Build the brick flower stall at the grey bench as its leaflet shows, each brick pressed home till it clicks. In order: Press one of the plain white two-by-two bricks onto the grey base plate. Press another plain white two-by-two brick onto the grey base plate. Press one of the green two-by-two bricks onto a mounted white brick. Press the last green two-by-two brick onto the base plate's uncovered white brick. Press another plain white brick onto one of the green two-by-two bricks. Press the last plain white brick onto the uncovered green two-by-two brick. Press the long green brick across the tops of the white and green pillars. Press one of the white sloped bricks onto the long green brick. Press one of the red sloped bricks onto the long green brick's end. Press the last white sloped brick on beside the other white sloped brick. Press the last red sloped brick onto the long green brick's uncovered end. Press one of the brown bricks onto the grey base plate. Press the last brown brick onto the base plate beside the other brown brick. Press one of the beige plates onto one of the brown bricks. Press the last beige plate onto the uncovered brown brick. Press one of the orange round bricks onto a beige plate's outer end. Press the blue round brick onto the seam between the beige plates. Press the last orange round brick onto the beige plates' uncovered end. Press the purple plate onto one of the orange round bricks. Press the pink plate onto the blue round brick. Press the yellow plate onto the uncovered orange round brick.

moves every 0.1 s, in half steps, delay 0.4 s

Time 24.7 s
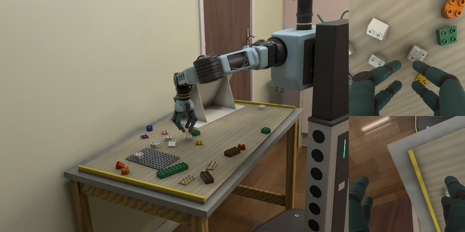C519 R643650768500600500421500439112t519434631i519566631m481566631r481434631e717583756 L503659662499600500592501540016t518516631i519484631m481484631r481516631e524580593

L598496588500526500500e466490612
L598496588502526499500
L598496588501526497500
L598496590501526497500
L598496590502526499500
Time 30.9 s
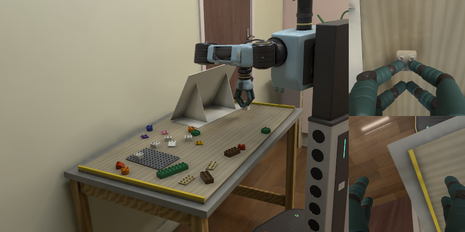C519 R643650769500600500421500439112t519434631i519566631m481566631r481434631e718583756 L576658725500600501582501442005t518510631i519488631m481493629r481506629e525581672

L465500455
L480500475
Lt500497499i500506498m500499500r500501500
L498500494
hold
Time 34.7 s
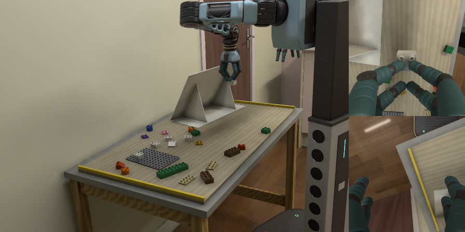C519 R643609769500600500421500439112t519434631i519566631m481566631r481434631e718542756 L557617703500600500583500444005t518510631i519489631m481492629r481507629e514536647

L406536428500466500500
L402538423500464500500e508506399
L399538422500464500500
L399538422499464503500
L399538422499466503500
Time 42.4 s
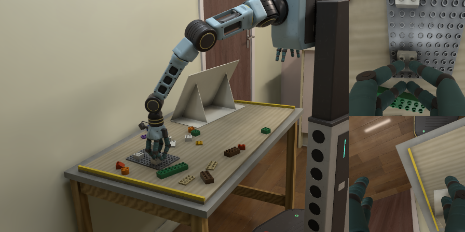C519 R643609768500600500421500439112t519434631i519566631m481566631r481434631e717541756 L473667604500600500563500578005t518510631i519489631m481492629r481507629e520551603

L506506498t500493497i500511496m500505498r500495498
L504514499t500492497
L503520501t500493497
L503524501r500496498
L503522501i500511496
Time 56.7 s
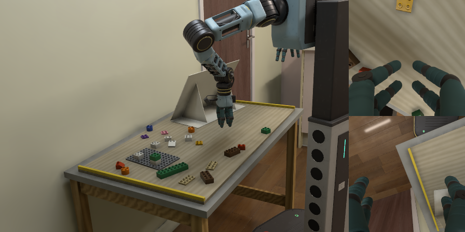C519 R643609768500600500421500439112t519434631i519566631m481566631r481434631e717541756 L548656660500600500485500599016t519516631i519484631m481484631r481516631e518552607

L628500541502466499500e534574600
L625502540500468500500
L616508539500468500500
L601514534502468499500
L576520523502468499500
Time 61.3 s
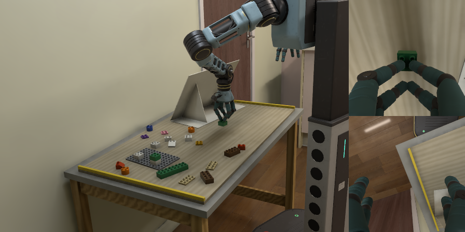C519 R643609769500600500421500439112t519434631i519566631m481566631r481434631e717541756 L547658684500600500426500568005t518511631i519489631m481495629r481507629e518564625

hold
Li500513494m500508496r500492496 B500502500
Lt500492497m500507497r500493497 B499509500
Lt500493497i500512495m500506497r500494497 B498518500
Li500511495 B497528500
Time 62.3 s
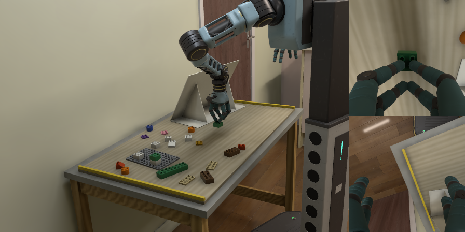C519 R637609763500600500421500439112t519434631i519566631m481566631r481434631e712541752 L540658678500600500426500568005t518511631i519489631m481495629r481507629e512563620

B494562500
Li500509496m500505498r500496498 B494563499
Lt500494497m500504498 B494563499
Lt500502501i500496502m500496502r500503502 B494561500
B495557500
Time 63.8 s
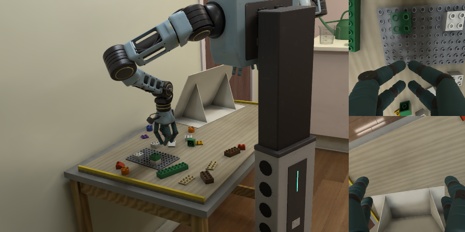C519 R577609706501600500421501439112t519434631i519566631m481566631r481434631e652541694 L480658622500600501427500568002t518509631i519491631m481491631r481510631e452563564

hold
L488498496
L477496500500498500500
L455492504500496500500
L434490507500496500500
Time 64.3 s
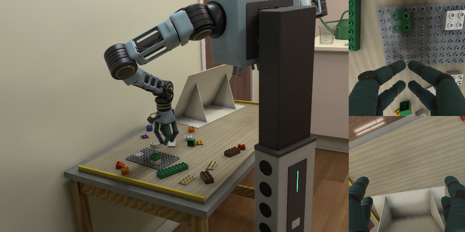C519 R578609707500600500421500439112t519434631i519566631m481566631r481434631e651541694 L480658623500600500427500568002t518509631i519491631m481490631r481510631e451563564

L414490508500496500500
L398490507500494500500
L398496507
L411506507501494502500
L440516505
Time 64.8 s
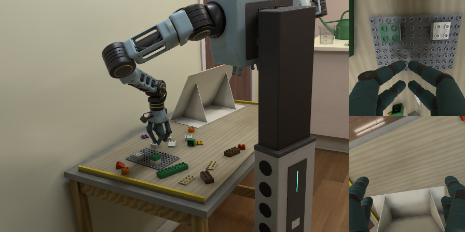C519 R577609706500600500421500439112t519434631i519566631m481566631r481434631e651541694 L472657623500600500425500567002t518509631i519491631m481490631r481510631e450561562

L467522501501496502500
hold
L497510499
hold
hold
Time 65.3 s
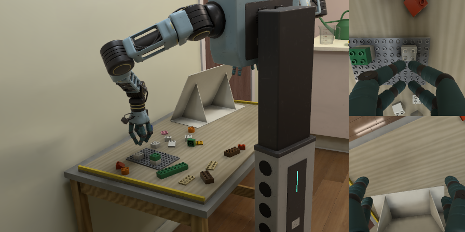C519 R577609706500600500421500439112t519434631i519566631m481566631r481434631e651541694 L453658625500600500423500564002t518509631i519491631m481490631r481510631e450559562

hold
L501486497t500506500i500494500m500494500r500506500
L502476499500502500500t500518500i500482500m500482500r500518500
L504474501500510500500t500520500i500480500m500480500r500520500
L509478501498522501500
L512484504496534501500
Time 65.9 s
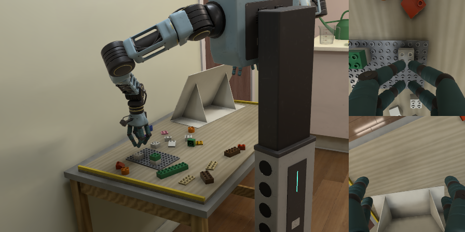C519 R577609706500600500421500439112t519434631i519566631m481566631r481434631e651541694 L452660625500600500423500563002t518509631i519491631m481490631r481510631e450560563

L517488507497542503500
L522490509497546503500
L526492512499546503500i500499500
L528494513499546503500e497496522
L533494514499546503500
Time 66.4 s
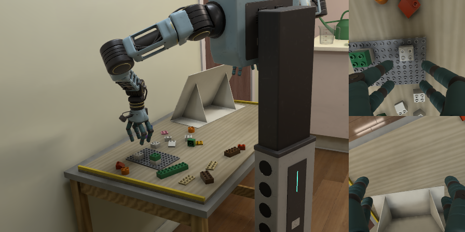C519 R577609706500600500421500439112t519434631i519566631m481566631r481434631e651541694 L453656625500600500430500571043t518530631i519471631m481471631r481530631e449559562

L535494515498548505500
L538496518499548504500
L541496519499548504500
L543498519499546504500
L545498518499546504500
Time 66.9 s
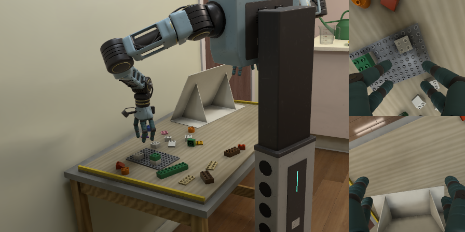C519 R577609706500600500421500439112t519434631i519566631m481566631r481434631e651541694 L459654628497600499458500591045t518531631i519469631m481470631r481531631e449558565

L545500520499546504500
L544500520499546504500
L545500520501548502500
L545498520501548502500
L544498520501548504500
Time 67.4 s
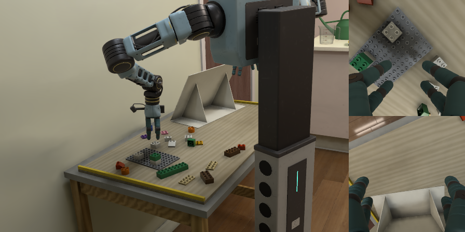C519 R577609706500600500421500439112t519434631i519566631m481566631r481434631e651541694 L467654632493600499492500600045t518531631i519469631m481470631r481531631e449559570

L544498520501546504500
L543500519501546504500
L545500518503546503500e506500534
L545500518503546503500
L543498519503546503500
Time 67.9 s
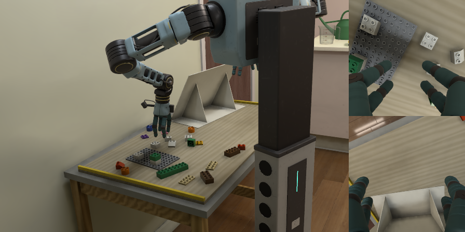C519 R577609706500600500421500439112t519434631i519566631m481566631r481434631e651541694 L477654637491600502527500596045t518531631i519469631m481470631r481531631e451561577

L543498519503548503500
L543500519503548503500
L543500519503548503500
L544500520503546503500
L544500520503546501500
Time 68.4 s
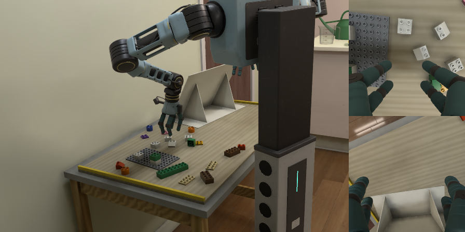C519 R577609706500600500421500439112t519434631i519566631m481566631r481434631e651541694 L486654642490599507558500582045t518531631i519469631m481470631r481531631e452562584

L543500519503546501500
L540500517504546501500
L538502516504548501500
L536504517504548501500
L534506513504548501500
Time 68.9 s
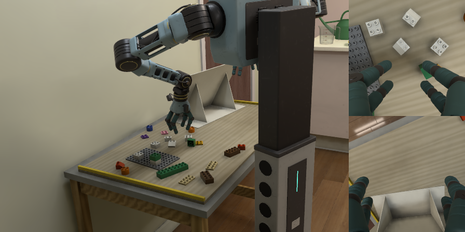C519 R577609706500600500421500439112t519434631i519566631m481566631r481434631e651541694 L495654646491599513583500556045t518531631i519469631m481470631r481531631e454563590

L530506513504546501500
L527508511504546501500e509494524
L522510509504546501500e506490523
L517512507504548501500
L512512504504546501500
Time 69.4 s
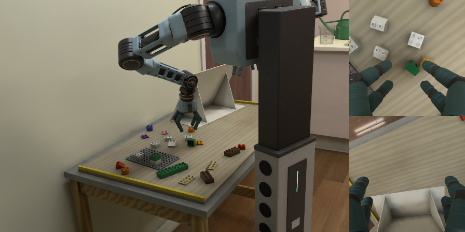C519 R577609706500600500421500439112t519434631i519566631m481566631r481434631e651541694 L503655651496598518597500524045t518531631i519469631m481470631r481531631e457563596

L507512502504546499500
L504512499504546499500
L501510497504542499500
L499508498504536499500
L499504498502524499500
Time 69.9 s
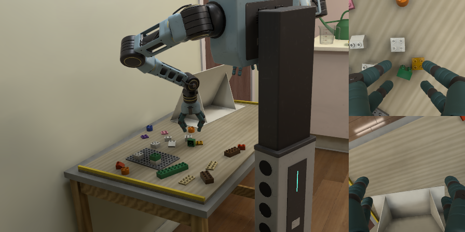C519 R577609706500600500421500439112t519434631i519566631m481566631r481434631e651541694 L508657653502598521599500489045t518531631i519469631m481470631r481531631e458561600

hold
hold
hold
hold
L499510496
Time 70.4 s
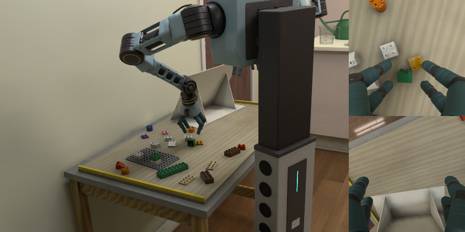C519 R577609706500600500421500439112t519434631i519566631m481566631r481434631e652541694 L509659653509597522592500461045t518531631i519469631m481470631r481531631e458559602

L496522495501500497500
L494532496
L496538495
L497536497
L499530496t500495500i500505500m500505500r500495500
L499520496
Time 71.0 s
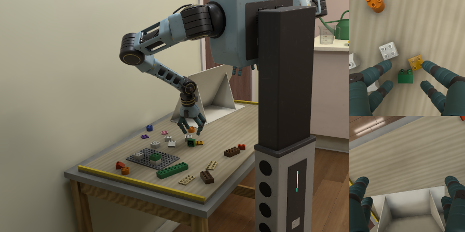C519 R577609706500600500421500439112t519434631i519566631m481566631r481434631e652541694 L509661653510597522592500460045t518531631i519469631m481470631r481531631e458560602

L499514496t500495500i500505500m500505500r500495500
Lt500495500i500505500m500505500r500494500
Lt500497500i500505499m500505499r500495499
Lt500491498i500515496m500515496r500485496
Lt500497499i500504499m500505499r500495499
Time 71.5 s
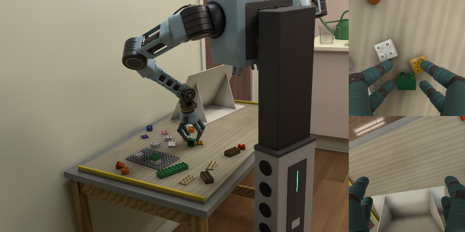C519 R577609706500600500421500439112t519434631i519566631m481566631r481434631e651541694 L508668653510597522592499460039t518527631i519472631m481472631r481528631e460564602

Lt500501500i500498501m500500501r500500501
hold
L501490497t500502501
L501480497m500501500r500499500
L497466492r500499499
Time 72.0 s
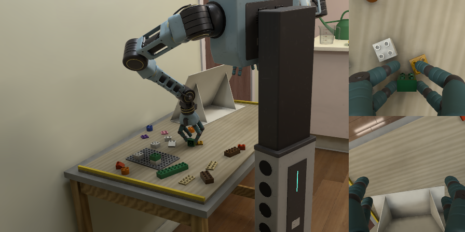C519 R577609706500600500421500439112t519434631i519566631m481566631r481434631e651541694 L508669653510597522592499460019t518519630i519483629m481478631r481522631e460564602

L495458485m500502499
L488464468r500498499
L483480453
L480504445e480506450
L482524449e487518453
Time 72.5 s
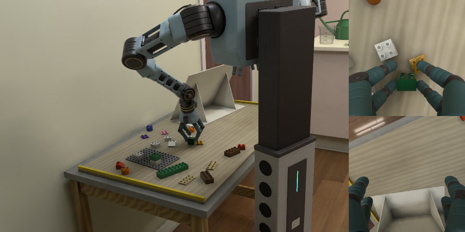C519 R577609706500600500421500439112t519434631i519566631m481566631r481434631e651541694 L508666653510597522592500460028t518522631i519478631m481477632r481523632e459563601

L487532464
L493532481
L497524492m500502499r500497499
L499516498
L501510497
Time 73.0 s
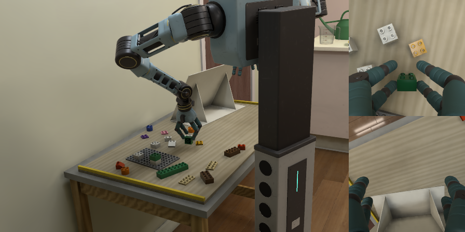C519 R577609706500600500421500439112t519434631i519566631m481566631r481434631e652541694 L505663644510597522592499460028t518522631i519478631m481477631r481523631e455561593

L501508496
L497504492
L496500489m500503500
L495498485
L494498483
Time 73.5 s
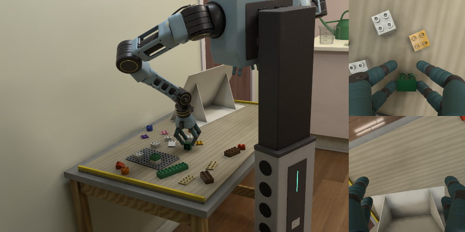C519 R577609706500600500421500439112t519434631i519566631m481566631r481434631e651541694 L504668642510597522592499460028t518522631i519478631m481477631r481522631e455564591

L494500483r500497500
L495502485e497506480
L495504485e498510477
L495506485m500503499e500512477
L495508485
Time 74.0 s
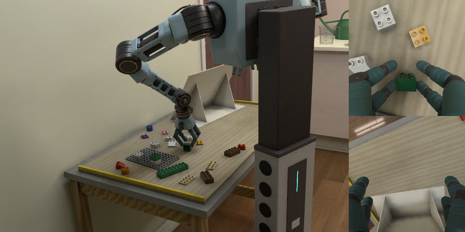C519 R577609706500600500421500439112t519434631i519566631m481566631r481434631e651541694 L503669640510597522592500460028t518522631i519478631m481477631r481522631e455564590

L495508485
L495508487m500503499
L495510487
L496512489
L496512489
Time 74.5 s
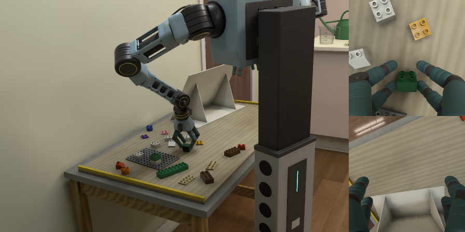C519 R577609706500600500421500439112t519434631i519566631m481566631r481434631e651541694 L502670637510597522592499460028t518522631i519478631m481478631r481522631e454566585

L496508489
L496504489m500503500
hold
Lt500506500i500494500m500497500r500503499
Lt500509500i500491500m500493500r500507499
